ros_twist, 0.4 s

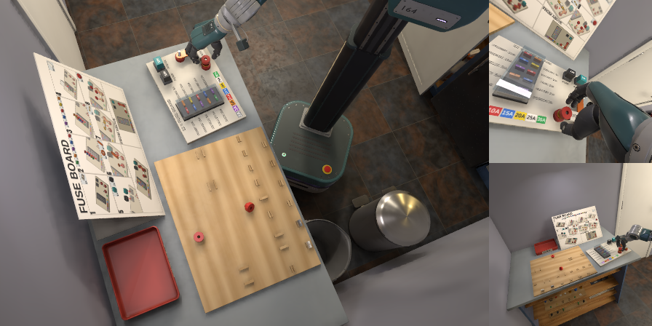R 185 -487 63, -2 -1 -100, 50 -86 0, 38, tips 14 20 124, 24 73 125, 7 74 126, -10 41 64, -21 39 58. Base. Camera 796 -244 1045, -32 -2 -95, -31 95 8

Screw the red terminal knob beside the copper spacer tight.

twist: {linear: {x: -0.004, y: 0.004, z: -0.003}, angular: {x: 0.04, y: -0.02, z: 1.72}}
gripper: {position: 0.038}
thumb: {thumb_x: 0.000, thumb_y: 0.000, thumb_z: 0.000}
index: {index_x: 0.000, index_y: 0.000, index_z: 0.000}
middle: {middle_x: 0.000, middle_y: 0.000, middle_z: 0.000}
ring: {ring_x: 0.000, ring_y: -0.004, ring_z: 0.004}
little: {little_x: 0.000, little_y: 0.000, little_z: 0.000}
cmd_vel: {linear: {x: 0.000, y: 0.000}, angular: {z: 0.000}}
